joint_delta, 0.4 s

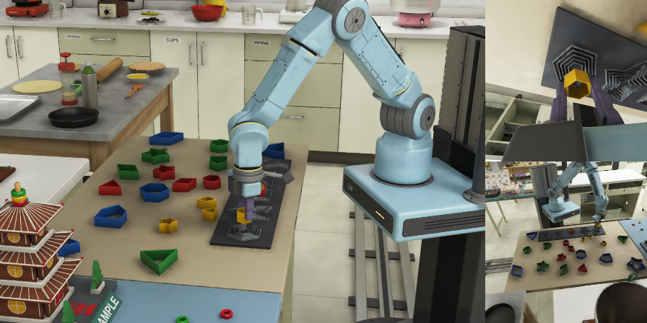R joints -29 41 -15 107 8 40 -16, 531 157 866, 0 1 -100, 13 -99 -1, 32. Torso joints 511. Base. Camera 919 1495 1527, -25 -90 -36, -96 27 0

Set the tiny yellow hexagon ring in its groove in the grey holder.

R503508503500505491500495 B500500500
